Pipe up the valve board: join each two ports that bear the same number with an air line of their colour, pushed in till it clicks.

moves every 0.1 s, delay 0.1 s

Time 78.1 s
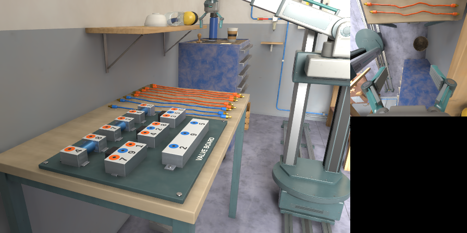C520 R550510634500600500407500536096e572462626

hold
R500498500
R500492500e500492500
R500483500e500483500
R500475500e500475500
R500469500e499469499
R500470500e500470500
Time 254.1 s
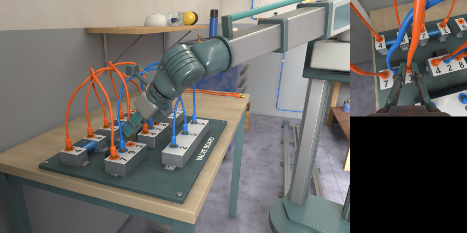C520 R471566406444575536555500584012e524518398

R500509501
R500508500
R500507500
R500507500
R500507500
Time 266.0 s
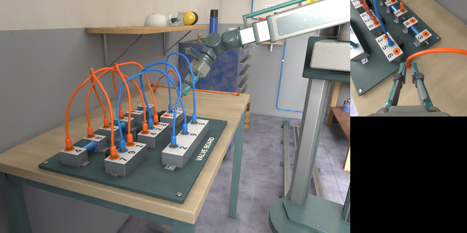C520 R507564497445573460441499581012e562516513

R484505466
R489505481499497500500
R495503492
hold
hold
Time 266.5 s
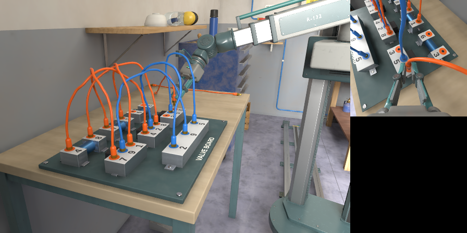C520 R501565483448572454433499574012e554517505

hold
hold
R500506501
R500510502
R500511501
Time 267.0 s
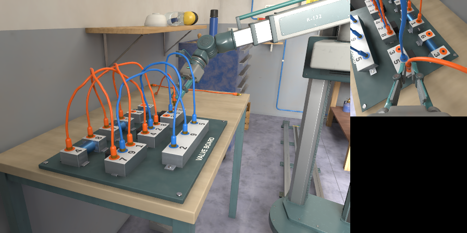C520 R502566483448572454433499574012e554518505

R500508501
R500507500
R500507500
R499508500
R499509500501500499500
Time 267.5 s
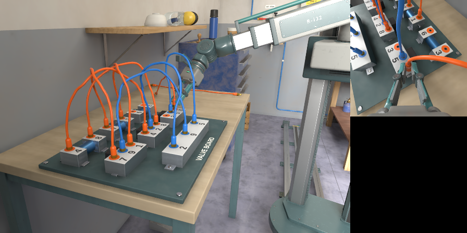C520 R502570483448572453433499574012e554521505

R498510499502500498500
R498510499
R497512499503500497500
R497514499
R497515499
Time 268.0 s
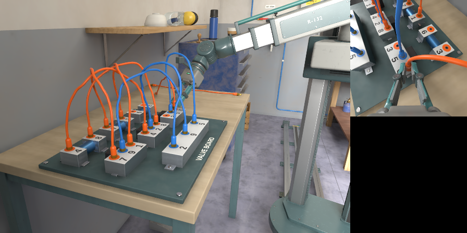C520 R501571483449572454433499574012e554522505

R497515499
R497516499502499498500
R497515499
R498511499502499498500
R499506500501500499500
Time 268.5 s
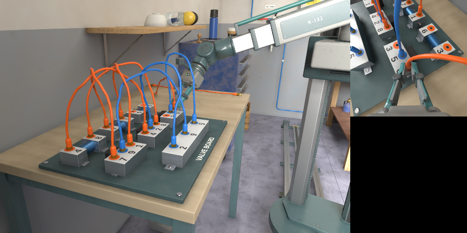C520 R501572483448572454433500574012e553523505

R499502500
R500499500500500500500
R500498500
hold
hold
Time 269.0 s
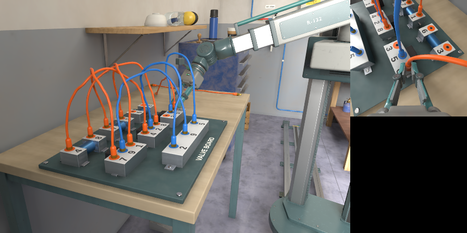C520 R501572483448572454433500574012e554523505

R500499500500500500512
R502498502
R509491508
R517484517500500499500
R521483529503497496500
R520488537506494493500
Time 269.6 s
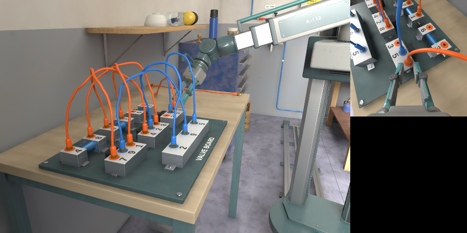C520 R505568487449573454433500574024e556520507

R513497541510490491500
R505505540512488489500
R499510539514488488500
R497512538515488488500
R497512538516488489500
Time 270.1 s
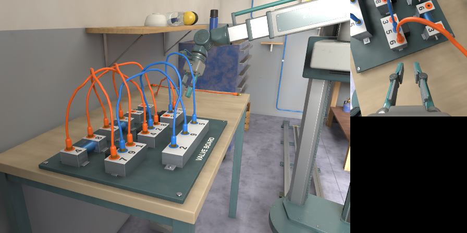C520 R509569506470587462421500561024e549513521

R497511538516487489500
R496511538516487490500
R496512537516488490500
R496512537517488491500
R496511537517488492500
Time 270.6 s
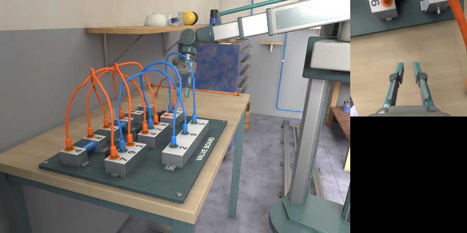C520 R508573522489597478411500546024e539513526

R495511537518487493500
R494510537518487494500
R492510536518488494500
R491509535518488495500
R490508534519488496500
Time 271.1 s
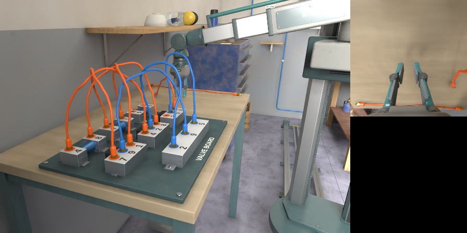C520 R506578538501600505404500528024e529515528

R488506534519488497500
R485505532519488497500
R481503531519488498500
R476500527519487498500
R469496524518487499500
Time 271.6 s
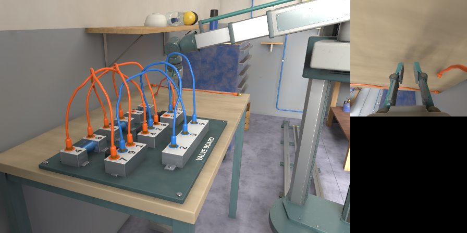C520 R499581553503594534400500509024e522521527

R461490517517488500500
R455487512516489501500
R458486507514491501500
R466488504511493501500
R480493502
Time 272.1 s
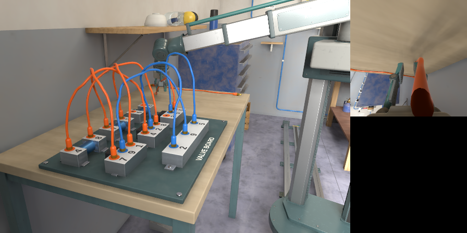C520 R482576560496583555400500492024e509523523

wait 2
R500500500
hold
R500501502
R498507512499498500500
R495514523497496500500
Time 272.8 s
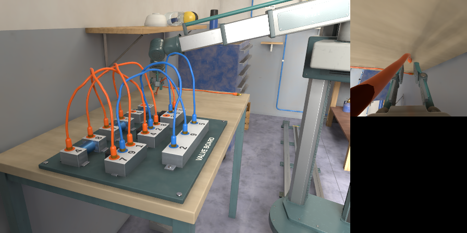C520 R478575561494581558401500490024e506523522

R494519527496495499500
R495520524497496499500
R496518517498497500500
R498516511
hold
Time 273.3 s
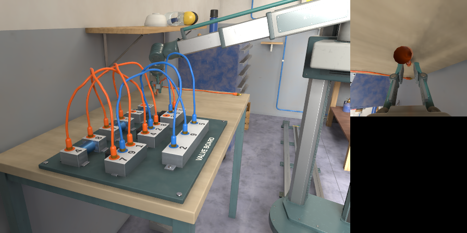C520 R476583571491584554401500484024e505529533

R500504502
hold
R500500500500500500476
hold
R500500500
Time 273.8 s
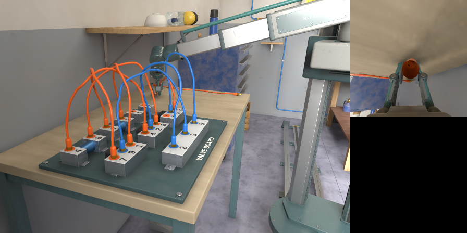C520 R476585572491584554401500483024e505530534

hold
hold
hold
hold
hold
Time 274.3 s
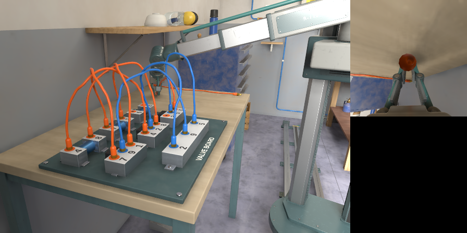C520 R476585572491584554401500483013e505530534

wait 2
R503492489500501500500
R509484477499502500500
R520481462498507499500
R530484455496511499500
R538494454495516499500
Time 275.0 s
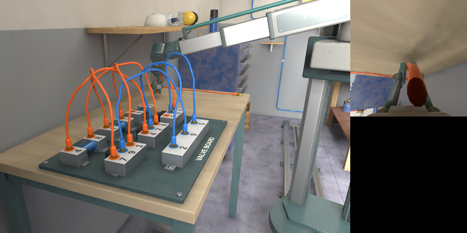C520 R479580565492584553401500486012e507526528

R540502456493519500500
R537505461490520500500
R530504464487519501500
R523502467485517502500
R517500468484516503500
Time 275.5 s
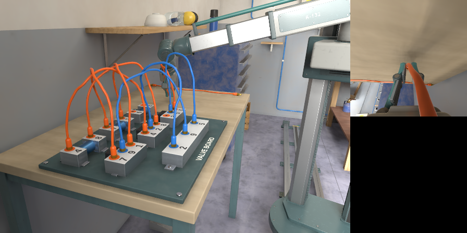C520 R496580544506591541401499517012e517522515

R512498470483515504500
R509497471483514504500
R506496473482514506500
R505495473482513507500
R502494473482513508500
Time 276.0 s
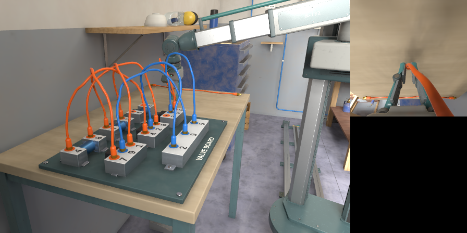C520 R501579532506598517407500537013e521518516

R500493472483512508500
R496492471483512509500
R493491469483512510500
R489489468483512511500
R485488466484511511500
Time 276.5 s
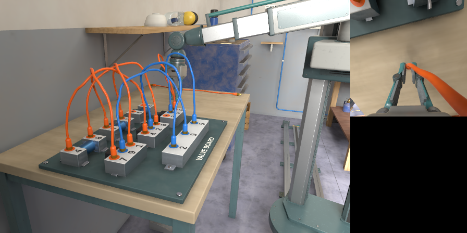C520 R500576517491599488417500556013e529514518

R479486463484511512500
R474484460484510513500
R467482458484509514500
R461481456485509514500
R457483454486508513500
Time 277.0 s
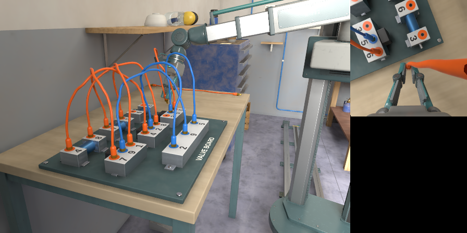C520 R490569502472591469426500568013e530513514

R455486453487507513500
R456492455490506511500
R458497460492504509500
R465503468495503506500
R474506476
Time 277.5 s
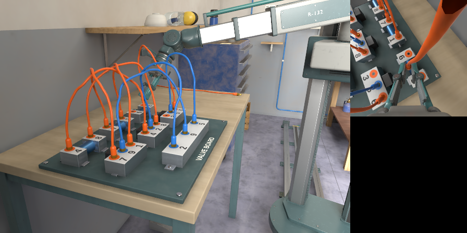C520 R470564482452577458434500575013e522515503

R485505486
hold
hold
hold
hold
